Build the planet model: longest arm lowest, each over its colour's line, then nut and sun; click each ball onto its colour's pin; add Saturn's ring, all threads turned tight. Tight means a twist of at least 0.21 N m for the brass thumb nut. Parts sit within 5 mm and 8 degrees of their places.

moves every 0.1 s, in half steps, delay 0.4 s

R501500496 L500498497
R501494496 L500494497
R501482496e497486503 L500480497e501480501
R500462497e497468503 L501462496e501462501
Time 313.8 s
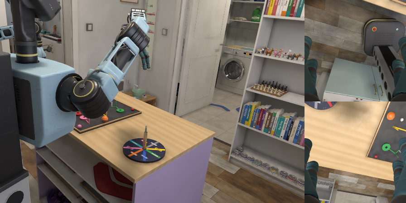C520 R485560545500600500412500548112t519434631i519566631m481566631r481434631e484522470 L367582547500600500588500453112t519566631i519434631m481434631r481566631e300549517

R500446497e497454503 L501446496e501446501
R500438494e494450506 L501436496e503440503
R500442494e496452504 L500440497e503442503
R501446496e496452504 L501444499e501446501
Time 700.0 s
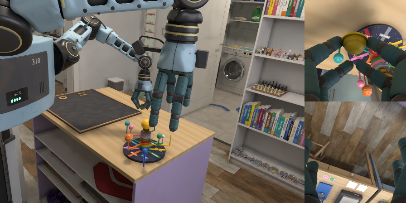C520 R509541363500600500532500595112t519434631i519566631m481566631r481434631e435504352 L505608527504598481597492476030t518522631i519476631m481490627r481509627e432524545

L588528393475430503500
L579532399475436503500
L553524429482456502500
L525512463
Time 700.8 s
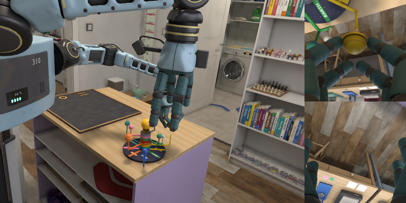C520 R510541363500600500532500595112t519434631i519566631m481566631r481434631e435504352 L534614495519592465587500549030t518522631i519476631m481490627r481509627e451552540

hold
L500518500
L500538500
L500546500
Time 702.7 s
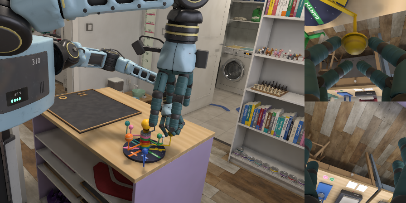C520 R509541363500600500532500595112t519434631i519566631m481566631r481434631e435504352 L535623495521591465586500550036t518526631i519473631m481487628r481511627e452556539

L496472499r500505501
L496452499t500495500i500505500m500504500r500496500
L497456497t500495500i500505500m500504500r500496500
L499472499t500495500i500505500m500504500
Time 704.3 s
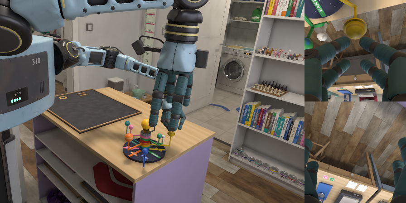C520 R509541363500600500532500595112t519434631i519566631m481566631r481434631e435504352 L535616495521591465586500550008t518512631i519487631m481486631r481514631e452553540

Li500505500m500499501r500496501
Lt500496499i500505498m500504499r500496499
Lt500495498i500506497m500505498r500496498
L496498499i500506497m500506498r500496498
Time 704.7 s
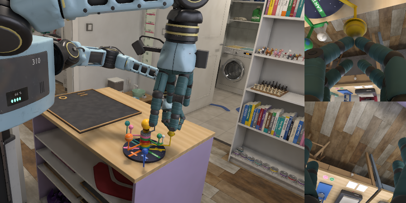C520 R509541363500600500532500595112t519434631i519566631m481566631r481434631e435504352 L535616495521591465586500550000t518506631i519492631m481490631r481510631e452553540

hold
Lr500498499
hold
hold
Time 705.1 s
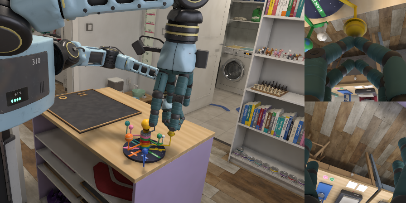C520 R509541363500600500532500595112t519434631i519566631m481566631r481434631e435504352 L534616495521591465586500550000t518505631i519493631m481493630r481507630e452553540

L496508499
L496518499t500497498
L496524499
L496530499t501494498i500509496m500506498r500494498
L497530497t501493498
hold
Lt501492497i500510496
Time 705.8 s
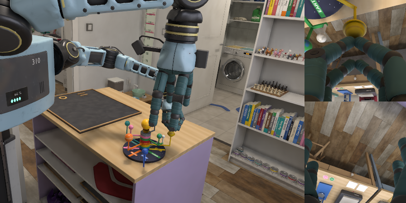C520 R509541363500600500532500595112t519434631i519566631m481566631r481434631e435504352 L534617495521591465586499550000t518506631i519492631m481494630r481507630e452553540

hold
hold
L497512497
L497498497
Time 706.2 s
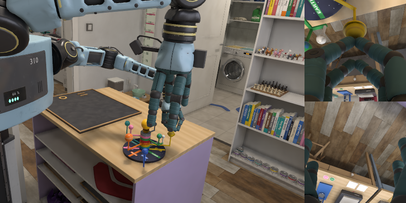C520 R509541363500600500532500595112t519434631i519566631m481566631r481434631e436504352 L535617495522592466586498550000t518506631i519492631m481494630r481506630e452554539

L497494497t501500499i500503498m500499499r500501499
Lt501512501i500490500m500487501r500513501
Lt500521500i500481500m500479501r500520501
Lt500520501i500480501m500480501r500519501
Lt500512500m500487500
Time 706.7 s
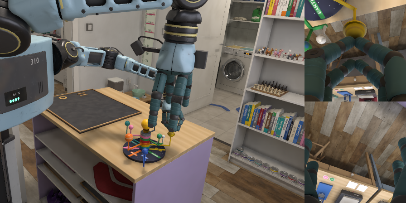C520 R510542363500600500532500595112t519434631i519566631m481566631r481434631e436504352 L535617495520592466587500550000t518506631i519492631m481494630r481507630e452554539

hold
hold
L497502500
L496516499
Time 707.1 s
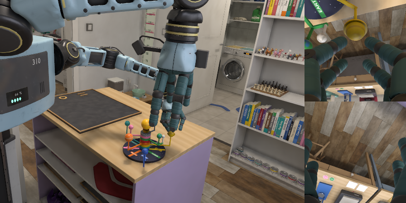C520 R509541363500600500532500595112t519434631i519566631m481566631r481434631e435504352 L534616495521591465586500550033t518525631i519476631m481475631r481524631e452553540

L496530499
L496534499
L497526500
Le506500497
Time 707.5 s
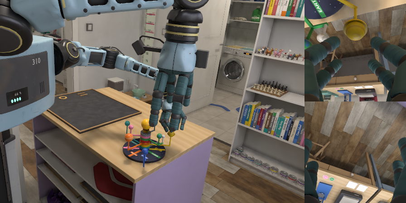C520 R509541363500600500532500595112t519434631i519566631m481566631r481434631e435504352 L535617495521591465586500550040t518528631i519472632m481472631r481528631e452553540

hold
L499498499
Lt500493500i500507500m500506500r500494500
Lt500487500i500513500m500512500r500488500
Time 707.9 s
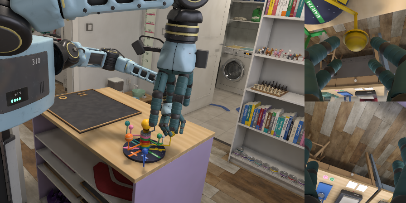C520 R509541363500600500532500595112t519434631i519566631m481566631r481434631e435504352 L534623495520591465587500550040t518528631i519472632m481472631r481528631e452555539

Li500513500m500512500r500488500
Lt500498499i500503499m500501500r500499500
Lt500495497i500508496m500502498r500498498
Lt500491495i500514494m500506496r500494496
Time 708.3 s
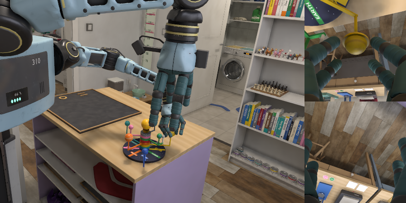C520 R509541363500600500532500595112t519434631i519566631m481566631r481434631e435504352 L534623495521591465586500550034t518525632i519475632m481474631r481526631e453554539

Lm500509496r500491496
L496494499t500490497m500506498
L496492499r500497499
Lt500491498
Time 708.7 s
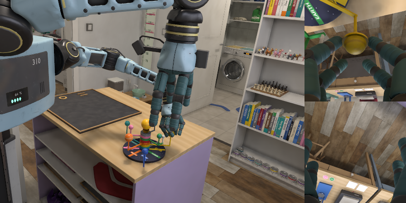C520 R509541363500600500532500595112t519434631i519566631m481566631r481434631e435504352 L535623495521591465587500550030t518523631i519477631m481482630r481517630e453554539

hold
hold
Lt500495499i500507498
Lt500499500i500499500
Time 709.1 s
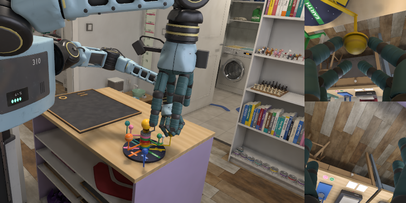C520 R510541363500600500532500595112t519434631i519566631m481566631r481434631e435504352 L535623495520591465587500550030t518523631i519477631m481488628r481511627e452554539

Lt500502500i500498500m500498500r500502500
Lt500504500i500496500m500495501r500505501
Lt500506500i500494500m500489502r500512502
Lt500505500i500496500m500487503r500513503
Lt500501500m500489502r500512502
Lm500492502r500508502
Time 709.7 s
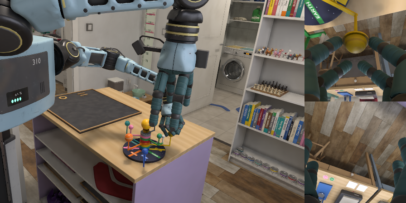C520 R509541363500600500532500595112t519434631i519566631m481566631r481434631e435504352 L534622495521591465587500550035t519526631i519475631m481487628r481513628e452554539

L497478497t500497499i500504499m500501500r500500501
L494442494t500495499i500509498m500508499r500492499
L479420476508508500500t500498500i500503500m500503500r500498500
L451428444520520503500i500499500m500497500r500502500
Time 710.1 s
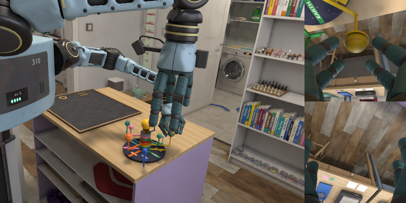C520 R509541363500600500532500595112t519434631i519566631m481566631r481434631e435504352 L534622495520591465586500550042t518529631i519471631m481474631r481527631e452554539

L428446416528532505500i500497501m500495501
L418460401533538507500
L414470396533540510500
L414476396533540510500
